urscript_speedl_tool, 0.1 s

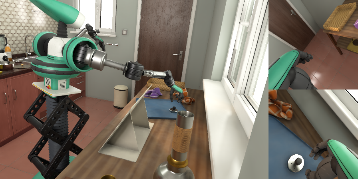R 340 495 1355, -1 100 0, 99 1 14, 33, tips 15 23 124, 23 70 125, 6 71 125, -10 40 66, -21 39 59. L -303 230 1825, 0 100 0, -67 0 -74, 96, tips 15 12 123, 21 -106 124, 4 -106 125, -13 -107 122, -28 -104 102. Base. Camera 597, 2 30 95, 100 -7 0

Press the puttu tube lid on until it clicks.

speedl(in_tool([0.069, 0.027, 0.060, 0.00, 0.01, -0.06]), a=5) # right
rq_move(168) # right
set_thumb([0.000, 0.000, 0.000]) # right
set_index([0.000, 0.000, 0.000]) # right
set_middle([0.000, 0.000, 0.000]) # right
set_ring([0.000, 0.000, 0.000]) # right
set_little([0.000, 0.000, 0.000]) # right
speedl(in_tool([0.000, 0.000, 0.000, 0.00, 0.00, 0.00]), a=5) # left
rq_move(0) # left
set_thumb([0.000, 0.000, 0.000]) # left
set_index([0.000, 0.000, 0.000]) # left
set_middle([0.000, 0.000, 0.000]) # left
set_ring([0.000, 0.000, 0.000]) # left
set_little([0.000, 0.000, 0.000]) # left
set_base([0.000, 0.000, 0.00])
